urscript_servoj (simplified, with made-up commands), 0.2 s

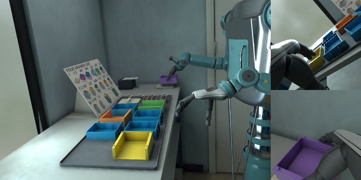R joints -13 31 30 110 -2 -70 103, 369 -622 864, 58 -13 -80, -21 -98 1, 96, tips 18 -12 122, 22 114 119, 4 113 122. L joints -22 20 -5 141 -7 -51 24, 388 243 883, 42 0 -91, -91 0 -42, 96, tips 15 12 123, 21 -106 124, 4 -106 125. Torso joints 315. Base. Camera 550 993 1184, 5 -97 -23, -100 -2 -9
right: servoj([-0.2221, 0.5406, 0.5289, 1.9131, -0.0292, -1.2286, 1.7971])
right: rq_move(0)
right: set_thumb([0.018, -0.012, 0.122])
right: set_index([0.022, 0.114, 0.119])
right: set_middle([0.004, 0.113, 0.122])
left: servoj([-0.3784, 0.3483, -0.0859, 2.4616, -0.1175, -0.8881, 0.4197])
left: rq_move(0)
left: set_thumb([0.015, 0.012, 0.123])
left: set_index([0.021, -0.106, 0.124])
left: set_middle([0.004, -0.106, 0.125])
set_torso([0.315])
set_base([0.000, 0.000, 0.0000])

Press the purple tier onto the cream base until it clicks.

right: servoj([-0.1775, 0.5376, 0.4975, 1.8982, -0.0421, -1.2439, 1.8025])
right: set_thumb([0.019, 0.031, 0.124])
right: set_index([0.021, 0.082, 0.127])
right: set_middle([0.004, 0.095, 0.124])
